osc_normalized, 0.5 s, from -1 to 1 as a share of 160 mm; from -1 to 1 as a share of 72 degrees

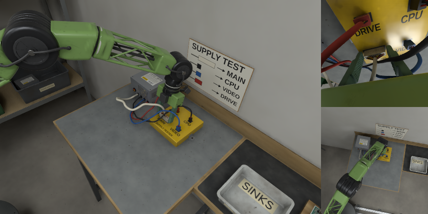R 1070 27 46, -20 -9 -97, 42 -91 0, 62. Base. Camera 851 -579 727, 22 68 -69, 96 -29 2

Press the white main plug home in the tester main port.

[0.000, 0.001, -0.015, 0.000, 0.000, 0.000, 0.60, 0.000, 0.000, 0.000]
